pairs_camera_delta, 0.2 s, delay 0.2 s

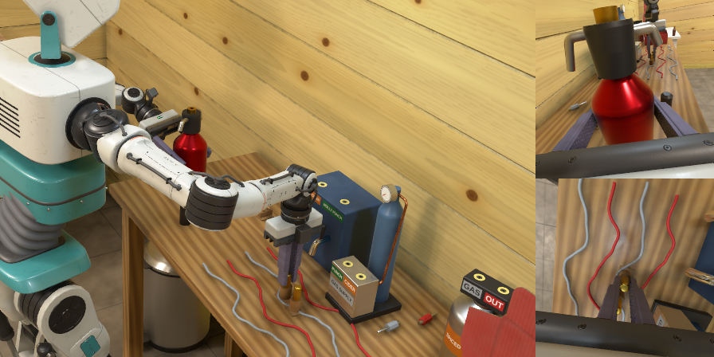R 45 229 1793, -9 87 49, 81 -22 55, 17. L -201 -56 2119, 70 64 -32, -63 34 -70, 91. Base. Camera 1131, 9 -87 -49

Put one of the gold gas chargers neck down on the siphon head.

R: position x=-3 y=-66 z=-20 rotation rx=+0.5 ry=-3.2 rz=-2.0 grip=-4 | L: position x=+0 y=+0 z=+0 rotation rx=+0.1 ry=+0.0 rz=+0.0 grip=-16 | base forward=+0 left=+0 turn_left=+0.0
